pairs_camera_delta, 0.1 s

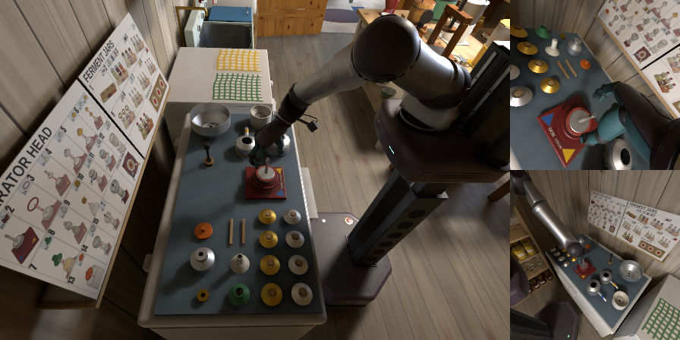R 43 -36 877, -3 67 74, -87 35 -35, 80, tips 15 -1 125, 24 94 126, 6 94 125, -10 41 63, -22 40 57. Base. Camera 801, 4 -64 -77

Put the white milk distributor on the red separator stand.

position x=-7 y=+3 z=-40 rotation rx=+0.0 ry=+0.0 rz=+0.0 grip=+1 thumb thumb_x=+0 thumb_y=-1 thumb_z=+0 index index_x=+0 index_y=+1 index_z=+0 middle middle_x=+0 middle_y=+1 middle_z=+0 ring ring_x=+0 ring_y=+0 ring_z=+2 little little_x=+0 little_y=+1 little_z=+1 | base forward=+0 left=+0 turn_left=+0.0
